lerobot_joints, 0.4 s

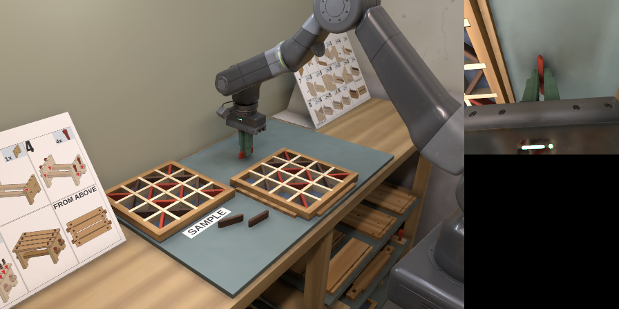R joints -8 56 62 0 63 -88, 687 24 36, -1 0 -100, 99 11 -1, 7. Torso joints 487. Base. Camera -85 767 575, 66 -59 -46, -67 -74 -1
{"j1.pos": -8.1, "j2.pos": 55.5, "j3.pos": 61.9, "j4.pos": 0.0, "j5.pos": 62.8, "j6.pos": -88.1, "grip.pos": 6, "t1.pos": 486.7, "forward.pos": 0.0, "left.pos": 0.0, "turn_left.pos": 0.0}

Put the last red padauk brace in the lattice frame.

{"j1.pos": -11.0, "j2.pos": 49.2, "j3.pos": 67.0, "j4.pos": 0.0, "j5.pos": 63.9, "j6.pos": -76.0, "grip.pos": 0, "t1.pos": 486.7, "forward.pos": 0.1, "left.pos": 0.0, "turn_left.pos": 0.0}
